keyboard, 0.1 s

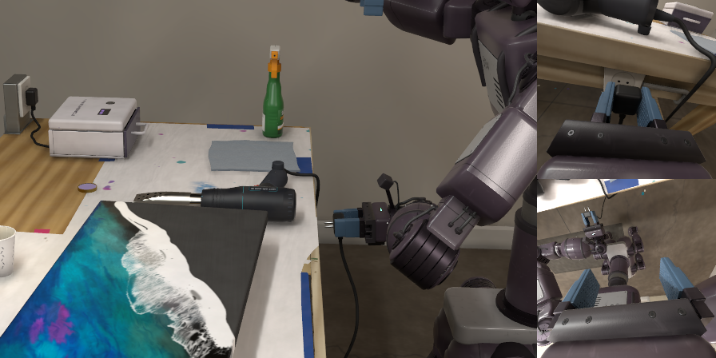R 226 329 1904, 0 100 0, 2 0 100, 94. L 170 757 1725, -100 7 2, 1 -1 100, 35. Camera 1559, 1 36 93, 100 -3 0

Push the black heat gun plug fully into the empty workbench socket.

L> f7 j1 x13
